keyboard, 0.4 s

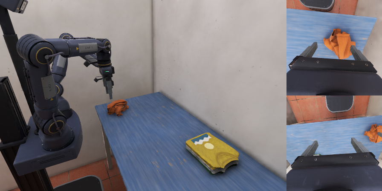R -209 336 854, 0 100 0, -40 0 92, 110. L -298 549 1236, 0 100 0, -41 0 91, 110. Base. Camera 731, -2 42 91, 100 4 0

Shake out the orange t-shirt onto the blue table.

L> d11 f3 s6 q10 x27
